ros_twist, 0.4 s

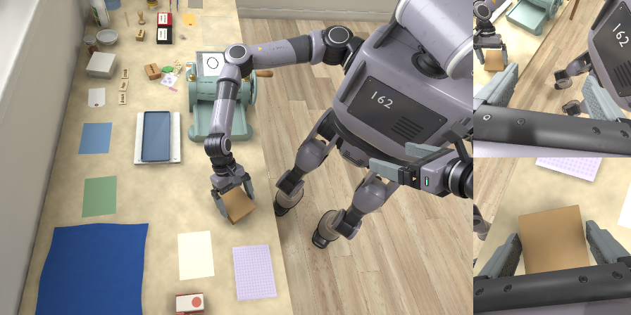R 535 -210 47, 15 57 -81, 97 -26 0, 94. L 378 43 407, -32 -68 -66, -91 42 0, 94. Camera 882 -49 911, -47 -26 -85, -62 78 10

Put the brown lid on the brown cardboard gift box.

right_twist: {linear: {x: -0.002, y: -0.008, z: 0.113}, angular: {x: 0.00, y: 0.00, z: 0.00}}
right_gripper: {position: 0.094}
left_twist: {linear: {x: 0.000, y: 0.000, z: 0.000}, angular: {x: 0.00, y: 0.00, z: 0.00}}
left_gripper: {position: 0.094}
